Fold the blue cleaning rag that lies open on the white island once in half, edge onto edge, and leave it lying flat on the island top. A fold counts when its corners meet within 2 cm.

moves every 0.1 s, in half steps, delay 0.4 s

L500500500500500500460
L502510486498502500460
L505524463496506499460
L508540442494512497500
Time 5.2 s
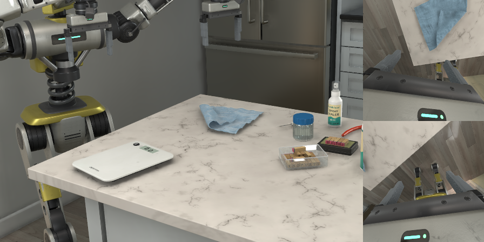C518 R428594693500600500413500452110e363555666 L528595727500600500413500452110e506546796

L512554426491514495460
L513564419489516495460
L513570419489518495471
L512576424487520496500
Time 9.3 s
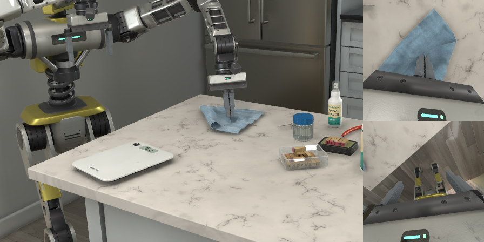C518 R428594693500600500413500452110e363555666 L529643690506597475400504492002e513563769

L410504492503500490500e492500473
L414522494501498492500e493508465
L420532493499498494500e494518460
L431538496500500498500e494520458
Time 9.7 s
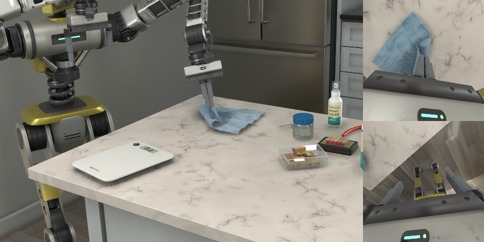C518 R428594693500600500413500452110e363555666 L513635689516596475401515493002e508552768

L445540498
L459534498
L473526498e497516478
L486514498e503516492
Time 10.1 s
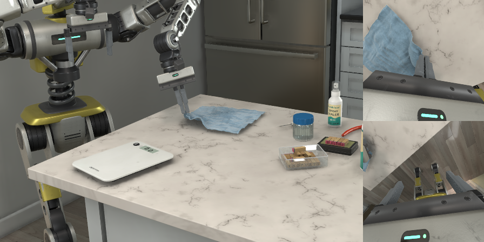C518 R428594693500600500413500452110e363555666 L495640687522594476403521492002e507554761

hold
hold
hold
L500500500500500500529
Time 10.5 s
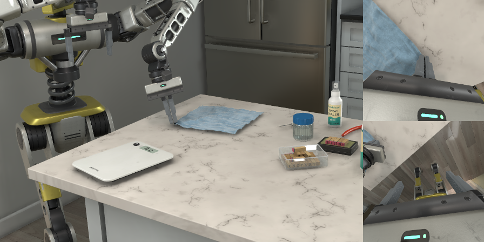C518 R428594693500600500413500452110e363555666 L487647687522595476402521492002e505556754

hold
hold
hold
L500498500
L500488502500496500500
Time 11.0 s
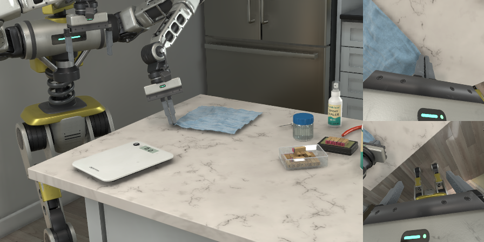C518 R428594693500600500413500452110e363555666 L487647687522595476402520492002e505557753

L501476504500492502500
L500468502499484504500
L502466502499476504500
L508464499499470506500
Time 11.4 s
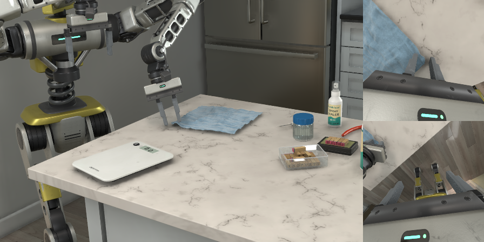C518 R428594693500600500413500452110e363555666 L487646687522595476402521492031e505557754

L512462496499466506500
L517464494497464506500
L521466491497466506500
L525470488497466508500
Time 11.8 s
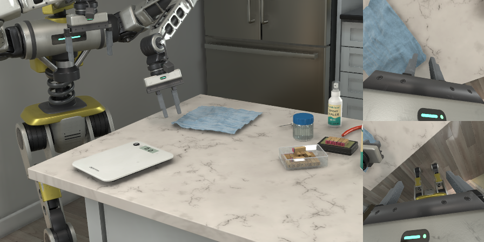C518 R428594693500600500413500452110e363555666 L487639687522595478404518478031e505554756

L528472486497466506500
L532476485497466505500
L534480483495466505500
L538486483495464507500
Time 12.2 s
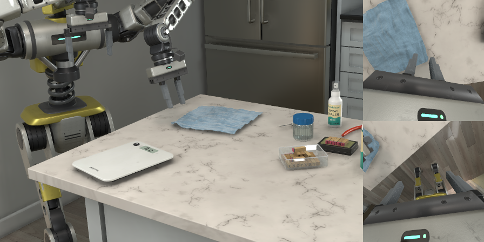C518 R428594693500600500413500452110e363555666 L491632686522596482412512454031e504552757

L540490482495466507500e503512492
L540496480495468505500e505516491
L540500482494470503500e505516489
L534502485496476501500e505516489
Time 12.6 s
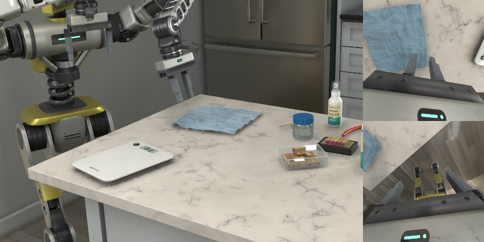C518 R428594693500600500413500452110e363555666 L498627682522596485427506432031e503551757

L525504488496482501500e505514491
L513504494498490500500
L506502497
L502500500500500500500
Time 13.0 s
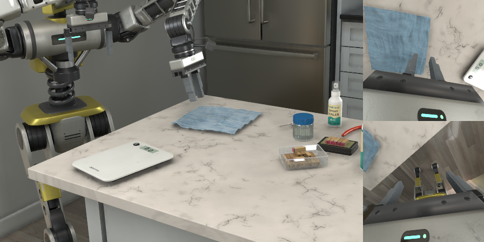C518 R428594693500600500413500452110e363555666 L507626679522597487445501416031e504554755

L500500500
hold
R500510500e500510500 L500510500e500510500
R500526500e500528500 L500526500e500528500
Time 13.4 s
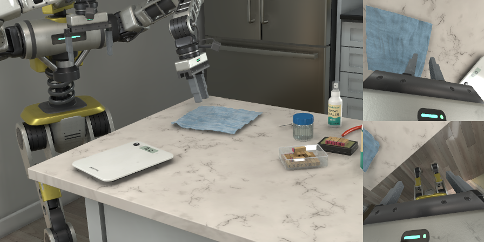C518 R428594693500600500413500452110e363555666 L509627677523597487450500413031e505556754

R500542500e500542500 L500542500e500540500
R500548500e500546498 L500548500e500544500
R500548500e500544498 L500546500e500544498
R500540500e500540500 L500538500e500540500
R500524500e500528502 L500524500e498530502
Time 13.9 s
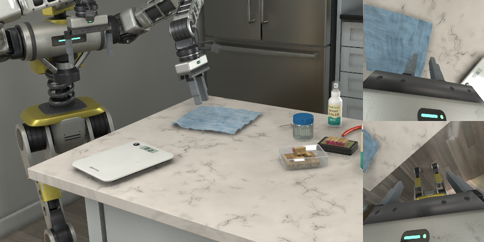C518 R428597693500600500413500452110e363558666 L509629677523597487450500413031e505559754

hold
hold
hold
hold
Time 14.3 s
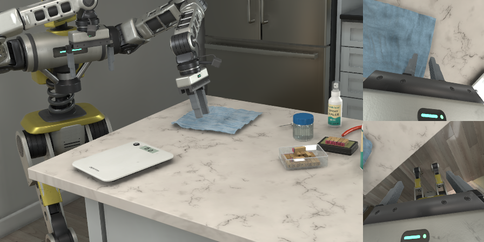C518 R428607693500600500412500452110e363568665 L509639677522597487450500413031e505568754

hold
L497524496e503516492
L495546491e508532485
L497548492e506530485
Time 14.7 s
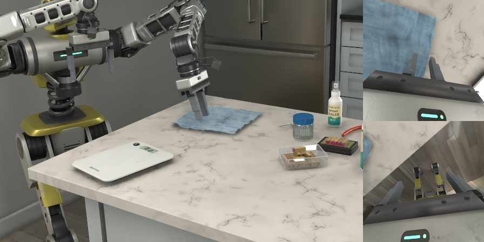C518 R428608693500600500413500452110e363569666 L509640677523597487450500413031e505569754

L499534496e505520491
L498518500
hold
hold
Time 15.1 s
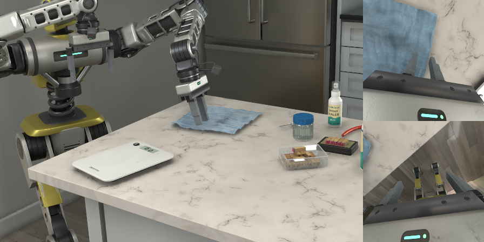C518 R428608693500600500413500452110e363569666 L509645677522597487450500413031e506573752

hold
L500510502502500502496
hold
L498510500500500502496
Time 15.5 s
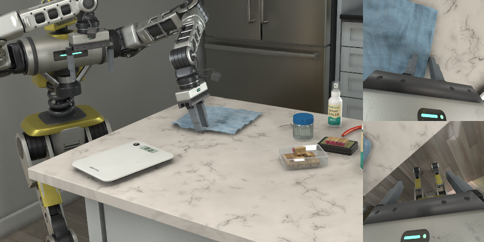C518 R428608693500600500413500452110e363569666 L509648676523596487450500413031e506575751

hold
L498510500500500502496
hold
L500510500500500502496
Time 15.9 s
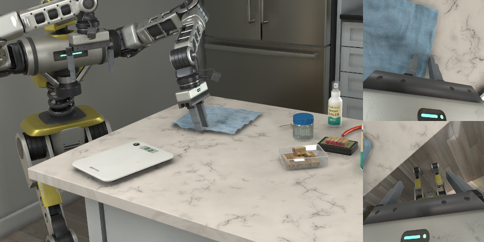C518 R428608693500600500413500452110e363569666 L509649676523597488450501413027e506575751

hold
L500510500500500500496
hold
L498510500500502502497
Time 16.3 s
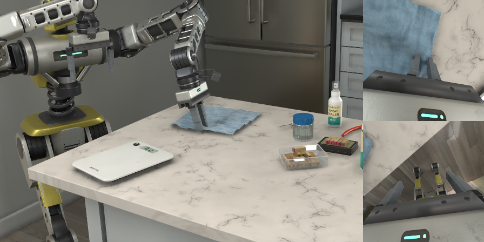C518 R428608693500600500413500452110e363569666 L509649676523597488451501413015e506575751

hold
L500510500500500502497
hold
hold
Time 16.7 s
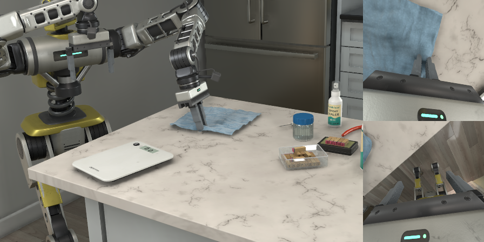C518 R428608693500600500413500452110e363569666 L509649676523597488451501413008e506575751

L500510500500500500500
L500510500500500500497
hold
hold
L501496504493500505506
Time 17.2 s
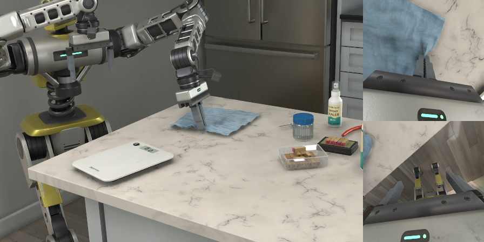C518 R428608693500600500413500452110e363569666 L509649676522597487450500413003e506575751

L503480508485500510500
L508466513478500515500
L511462519474500516500
L516468528472500516500e527500589
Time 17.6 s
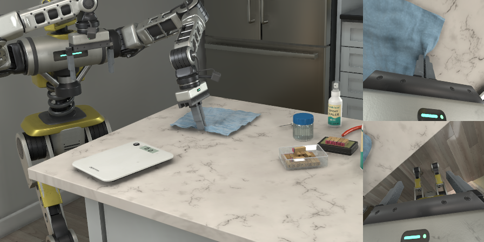C518 R428608693500600500413500452110e363569666 L508648676522597486450499413002e506575751

L524474539470500518500e522500600
L532480552468500519500e522514612
L535484564470500518500
L538488571472500518500
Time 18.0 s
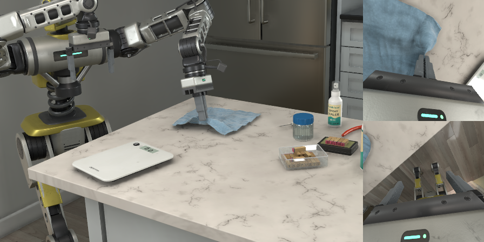C518 R428608693500600500413500452110e363569666 L510642679513594470452479415003e511575764

L543492575474500516500
L545500576483500510500
L545510576493500505500
L537522565
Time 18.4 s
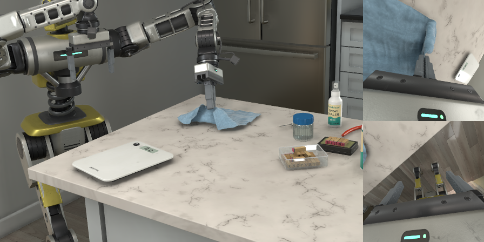C518 R428608693500600500413500452110e363569666 L517637692500586449456454423003e516579788

L530532552500500500500
L521534537
L515530524
L508518513
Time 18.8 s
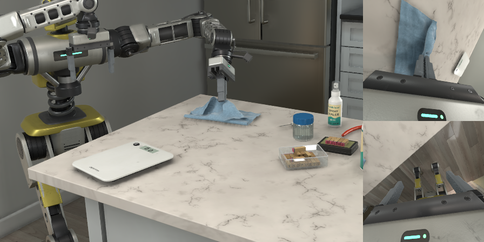C518 R428608693500600500413500452110e363569666 L526638708495579439459443429003e515594810

hold
hold
hold
L500500500500500500520
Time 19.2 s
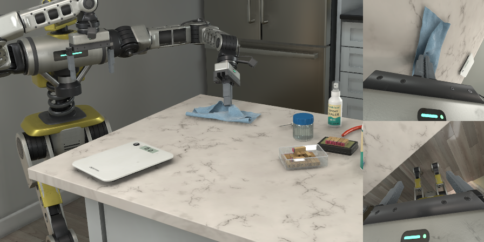C518 R428608693500600500413500452110e363569666 L530645715495579439459443429003e512602817

hold
hold
hold
L503492504500502500500
L503480510504504499500
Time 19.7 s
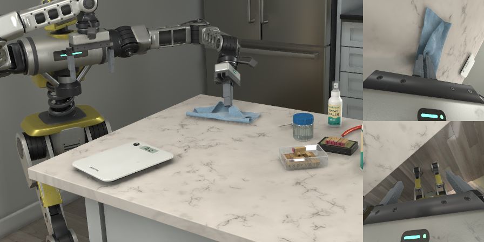C518 R428608693500600500413500452110e363569666 L531645716495579440459443429020e512603818

L506472513510510497500
L507468509513516492500
L509470505517520492500
L508472503521524491500
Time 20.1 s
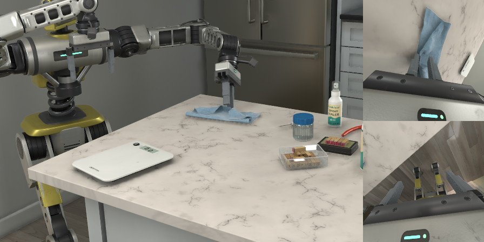C518 R428608693500600500413500452110e363569666 L531644716494580440458443429023e512603818

L510474501521526489500
L510476499521524489500
L510480497521524489500e508464456
L508482497521524489500e506464455
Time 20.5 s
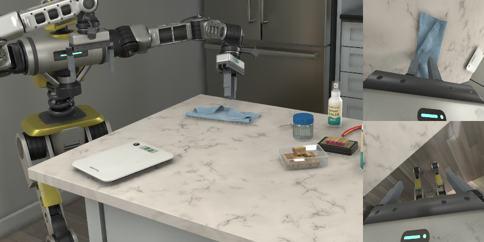C518 R428608693500600500413500452110e363569666 L532637718492586450447454429023e513598814

L508484497519522491500e502466459
L508484497515518492500
L506492497509512495500
hold
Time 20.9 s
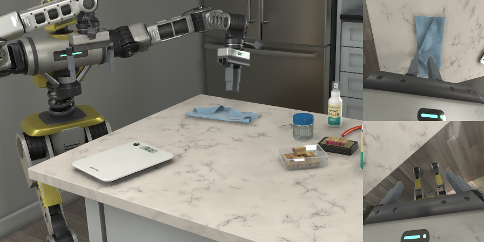C518 R428608693500600500413500452110e363569666 L534632718491593466431469435023e515589805

L500500500502500500500
hold
hold
L496502488502508498500
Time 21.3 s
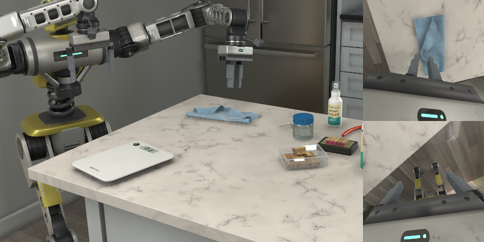C518 R428608693500600500413500452110e363569666 L536629717492597476422479441023e516583798

L492502475503518495500
L491504465507526495500
L491508463507530495500
L489512467509532493500
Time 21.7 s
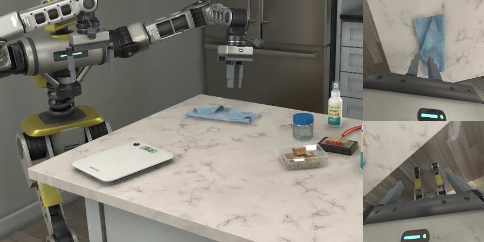C518 R428608693500600500413500452110e363569666 L536630717492597477422479441023e516582798

L490516471509534493500
L492518475509534493500
L495520480509534493500
L498524484507534491500e493488467
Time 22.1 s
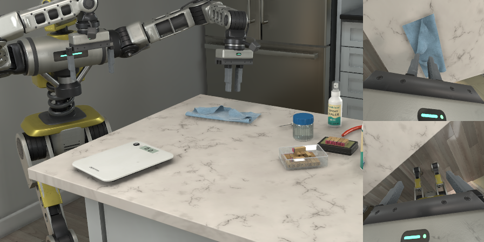C518 R428608693500600500413500452110e363569666 L534631710492598483411485457023e516578789

L498526488507534491500
L499526492509532493500
L499528494509530493500
L499534494505524495500
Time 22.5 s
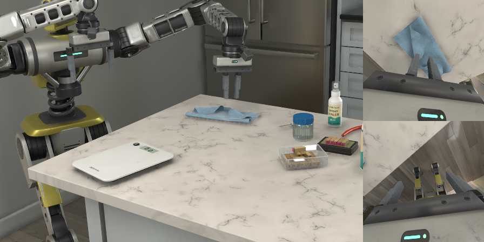C518 R428608693500600500413500452110e363569666 L532635705494600492402493481023e515577779

L499542496504514497500
L500540498502506498500e499504490
L500532500e497496492
L500516500e497496496
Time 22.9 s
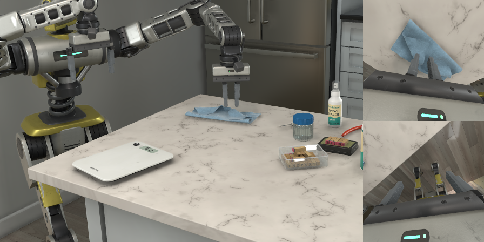C518 R428608693500600500413500452110e363569666 L532641703499600499400499504023e514576773

hold
hold
hold
L500502500500500500496
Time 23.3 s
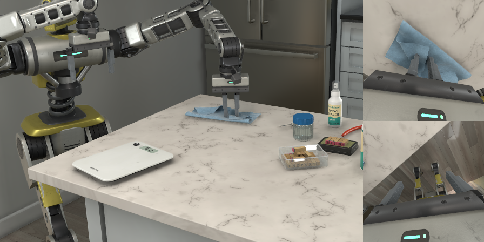C518 R428608693500600500413500452110e363569666 L532648702500600501400500509023e514577770

hold
L500502500500500502496
hold
L500502500500500500496
hold
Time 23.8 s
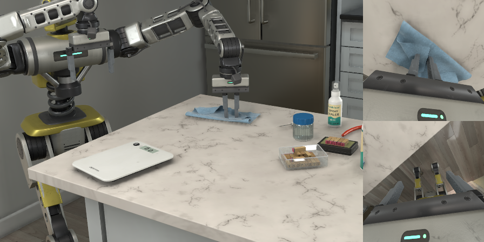C518 R428608693500600500413500452110e363569666 L532649702500600500400500508019e514577770

L498502502500500500497
hold
L500502500500500500497
hold
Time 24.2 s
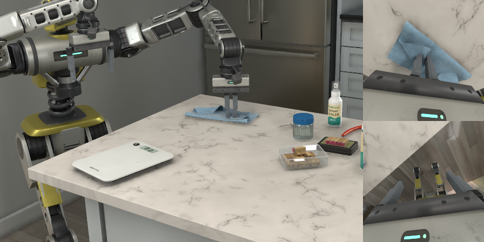C518 R428608693500600500413500452110e363569666 L532649702500600500400500509011e514577770

hold
hold
hold
L500502500500500500506
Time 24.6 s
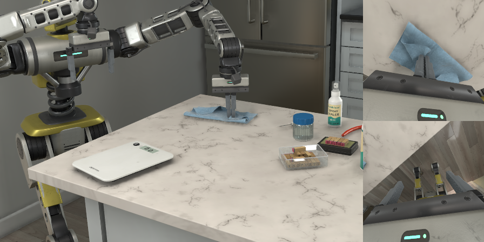C518 R428608693500600500413500452110e363569666 L532649702500600500400500509002e514577770

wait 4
L500498500499492504500
L502492500497484508500
L504486499494478513500
L504480499492474515500
L504478499492470515500
L506478499492468515500
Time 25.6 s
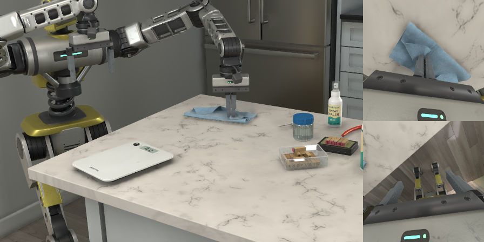C518 R428608693500600500413500452110e363569666 L532648702498600499400498505002e514577770

L508480501492470515500
L510480503492470515500
L513484504492470515500
L517486504492470515500
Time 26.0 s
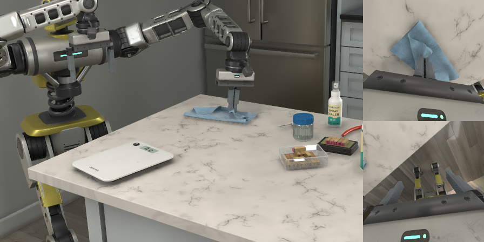C518 R428608693500600500413500452110e363569666 L533644702488599492402487485002e514577773

L519490503492470517500
L519494505492468517500
L519500505492470515500
L521506507492470515500
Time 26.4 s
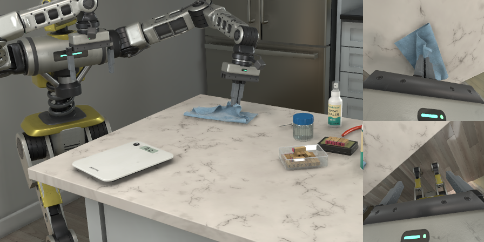C518 R428608693500600500413500452110e363569666 L535640703480596483410475465002e515578777

L519510507492470515500
L519512507492470515500
L515514506492470515500
L511516505492470515500
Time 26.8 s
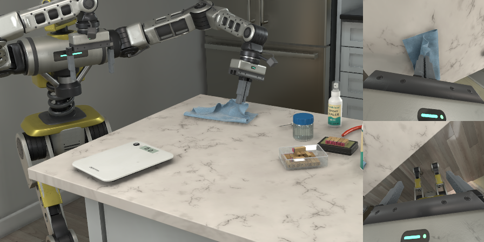C518 R428608693500600500413500452110e363569666 L540639704474592472424462447002e516581780

L509516505492474513500
L507514505493478511500
L505512503495482509500
L502508502497488506500
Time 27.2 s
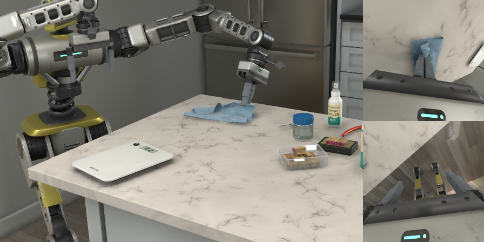C518 R428608693500600500413500452110e363569666 L543642706471587460443450435002e517584785

L500504502499494504500
hold
L500500500
hold
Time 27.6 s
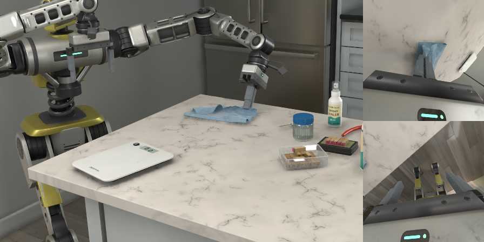C518 R428608693500600500413500452110e363569666 L545645706471582451458443429002e518587790

L500496498
L497476496
L494452489
L486436476
L479432465
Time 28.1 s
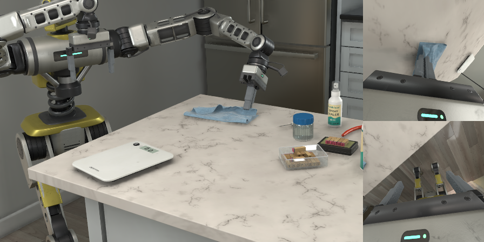C518 R428608693500600500413500452110e363569666 L545645707471582451460443429002e518588791

L473442451
L468456446
L470474448
L476486459
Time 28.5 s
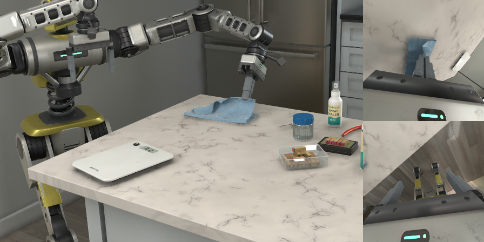C518 R428608693500600500413500452110e363569666 L543635703471582451459443429002e517585789

L485494478
L495498493
hold
hold
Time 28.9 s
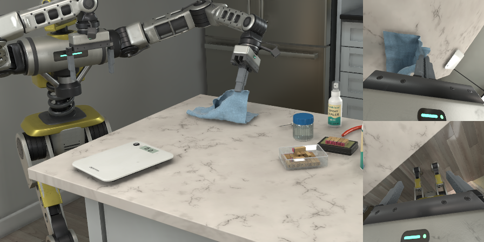C518 R428608693500600500413500452110e363569666 L536626692471582451459443429002e516579782

L487510494
L476520487
L473534492
L478542501
L496540517
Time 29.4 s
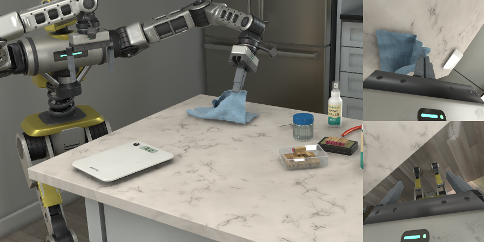C518 R428608693500600500413500452110e363569666 L535626690471582451459443429002e516578780

L516532530
L529520536
L538512537
L539512535
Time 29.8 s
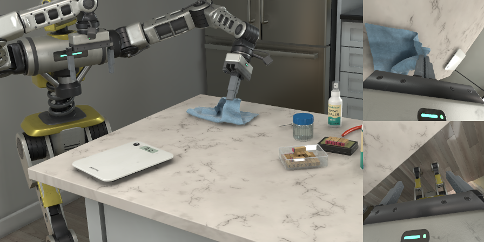C518 R428608693500600500413500452110e363569666 L530632689471582451459443429002e516580781

L539516535
L533524532
L528530526
L523528521
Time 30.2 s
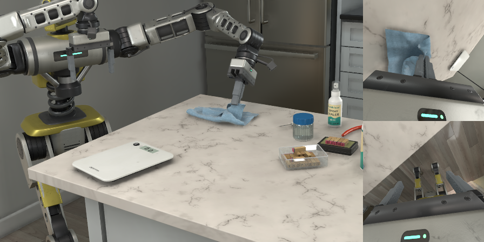C518 R428608693500600500413500452110e363569666 L535637696471582450459443429002e517583786

L516522516
L509512509
hold
hold
